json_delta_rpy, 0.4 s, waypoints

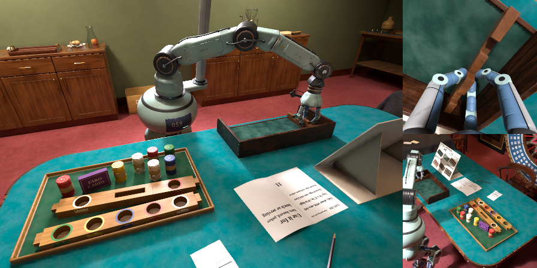R 412 492 40, -1 -7 -100, 18 98 -7, 17, tips 0 -15 149, 13 12 147, -12 12 147. Base. Camera 1025 -402 558, -76 41 -51, 48 88 -2

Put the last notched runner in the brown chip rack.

{"arm": {"position": {"x": -0.6, "y": -0.8, "z": 13.6}, "grip": 0.18, "thumb": {"thumb_x": 0.0, "thumb_y": -5.6, "thumb_z": 0.4}, "index": {"index_x": 5.4, "index_y": 3.0, "index_z": 0.3}, "middle": {"middle_x": -5.4, "middle_y": 3.1, "middle_z": 0.3}}, "base": {"forward": -0.2, "left": -0.1, "turn_left": 0.0}}
